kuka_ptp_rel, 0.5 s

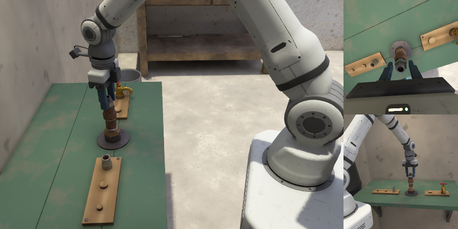R joints 10 35 99 0 46 167, 607 -98 152, 1 0 -100, 4 -100 0, 44. Torso joints 524. Base. Camera 211 578 647, 22 -78 -58, -96 -28 1

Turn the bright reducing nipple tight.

PTP_REL {A1 0.03, A2 0.09, A3 -0.18, A4 0.03, A5 0.31, A6 -30.45}
